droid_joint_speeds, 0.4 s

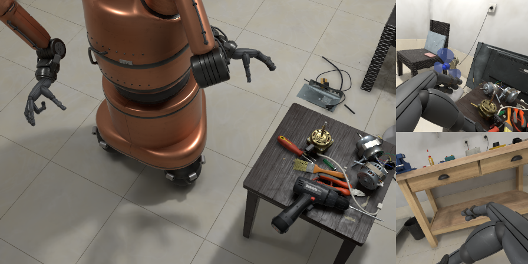R joints 9 75 -2 120 -23 -78 47, 482 -35 309, 42 79 -45, 89 -45 4, 81, tips 13 -11 103, 20 89 104, 5 90 105, -9 34 55. L joints 48 96 -30 137 45 -99 132, -13 449 261, 41 76 -50, 88 -48 -2, 81, tips 13 10 103, 18 -89 104, 3 -90 105, -11 -90 102. Torso joints 89. Camera 1039 821 1460, -50 -30 -81, -48 88 -2

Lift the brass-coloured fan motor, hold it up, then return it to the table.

[0.01, 0.02, 0.00, -0.01, 0.00, 0.00, 0.00, 0.00, 0.000, 0.000, 0.000, 0.000, 0.000, 0.000, 0.000, 0.000, 0.000, 0.000, 0.000, 0.000, 0.00, 0.01, 0.00, -0.01, 0.01, 0.01, -0.01, 0.00, 0.000, 0.000, 0.000, 0.000, 0.000, 0.000, 0.000, 0.000, 0.000, 0.000, 0.000, 0.000, -0.093]
